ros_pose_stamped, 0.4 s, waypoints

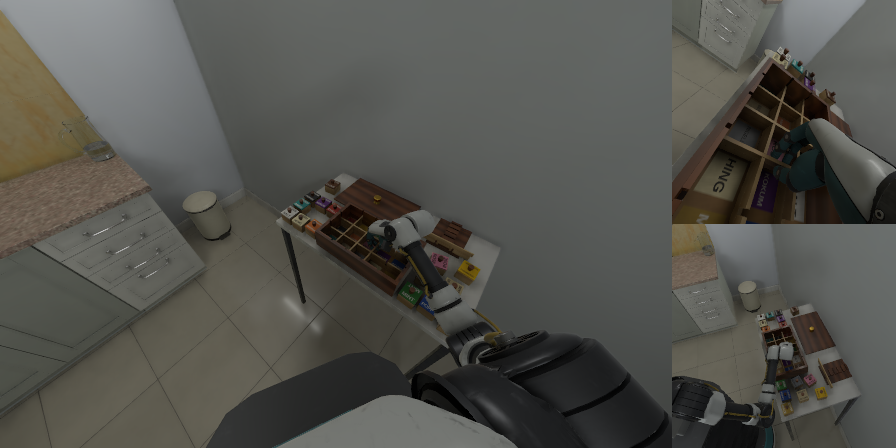R 474 -336 49, 2 -2 -100, 93 37 1, 4, tips 14 35 125, 28 53 124, 6 56 125, -10 40 61, -20 36 58. Base. Camera 66 -32 699, 63 -23 -74, -35 -94 0
pose: {position: {x: 0.4740, y: -0.3356, z: 0.0492}, orientation: {x: 0.560, y: 0.828, z: -0.004, w: 0.015}}
gripper: {position: 0.0043}
thumb: {thumb_x: 0.0142, thumb_y: 0.0355, thumb_z: 0.1246}
index: {index_x: 0.0284, index_y: 0.0531, index_z: 0.1244}
middle: {middle_x: 0.0060, middle_y: 0.0564, middle_z: 0.1255}
ring: {ring_x: -0.0101, ring_y: 0.0399, ring_z: 0.0614}
little: {little_x: -0.0199, little_y: 0.0360, little_z: 0.0582}
base: {forward: 0.0000, left: 0.0000, turn_left: 0.000}

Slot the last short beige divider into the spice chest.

pose: {position: {x: 0.4743, y: -0.3357, z: 0.0510}, orientation: {x: 0.560, y: 0.828, z: -0.003, w: 0.016}}
gripper: {position: 0.0136}
thumb: {thumb_x: 0.0152, thumb_y: 0.0322, thumb_z: 0.1244}
index: {index_x: 0.0254, index_y: 0.0602, index_z: 0.1253}
middle: {middle_x: 0.0060, middle_y: 0.0612, middle_z: 0.1248}
ring: {ring_x: -0.0101, ring_y: 0.0400, ring_z: 0.0645}
little: {little_x: -0.0209, little_y: 0.0381, little_z: 0.0592}
base: {forward: -0.0001, left: 0.0000, turn_left: 0.000}
